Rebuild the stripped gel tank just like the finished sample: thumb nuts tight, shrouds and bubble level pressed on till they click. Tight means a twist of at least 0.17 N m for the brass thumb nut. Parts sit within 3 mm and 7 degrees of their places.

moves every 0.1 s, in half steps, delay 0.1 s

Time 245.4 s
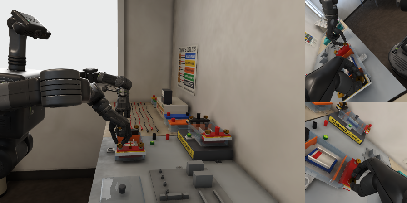C512 R469593471499600500600501506012t515534624i524561625m507561625r490540566l478539560e443528391 L461593532500600501492499600014t515466624i523440625m506436627r490460566l478461560e405537606

R499500498502414499500 L499498498500414500500e467458515
R499498498502418499500 L498498499498418499500
R499498498502422499500e474500466 L498496499498422499500e491462498
R499498498502422499500 L498498499500422500500e502466491
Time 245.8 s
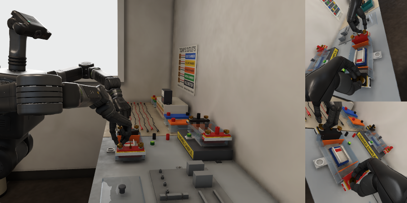C512 R470593470500600499576501565012t515534624i524561625m507560625r490540566l478539560e436530379 L461593532500600501434499575012t515466624i523439625m506440625r490460566l478461560e398529609

R501498498500422500500 L499498498500420500500
R502498499500420500500 L499498498500418500500
R502498499502416499500e511550503 L501496498499416498500e540486471
R498498501502412499500e520576513 L499496498499412498500
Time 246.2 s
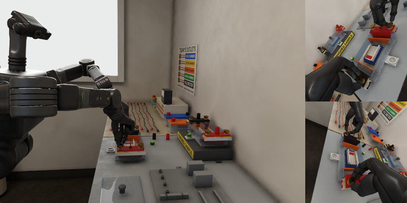C512 R470593470500600499533501594012t515534624i524561625m507560625r490540566l478539560e434531376 L461593532499600501405499531012t515466624i523439625m506440625r490460566l478461560e400525607

R498500499502406499500e528582528 L499498498499408498500
R498500499500396500500 L499500498500396500500
R498498501500384500500 L499500498500384500500e585482410
R499498502500376500500 L499498498500376500500
